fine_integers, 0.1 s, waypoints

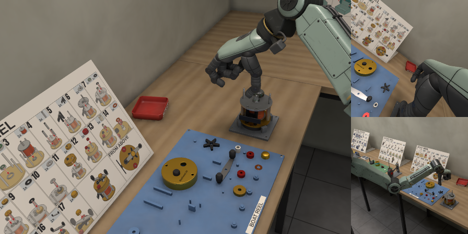R 788 30 162, 2 2 -100, 83 55 3, 37, tips 20 15 143, 22 88 131, 7 53 89, -13 48 80. Base. Camera 185 474 635, 73 -33 -60, -47 -88 -8
78796,2968,16212,14811,27574,434,3664,2020,1476,14348,2189,8822,13109,747,5278,8948,-1324,4842,7995,0,0,0

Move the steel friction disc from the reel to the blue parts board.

81435,-6209,15839,14972,27629,54,1705,2182,3117,12823,2288,7893,13039,746,5276,8937,-1325,4832,7924,18,0,-7
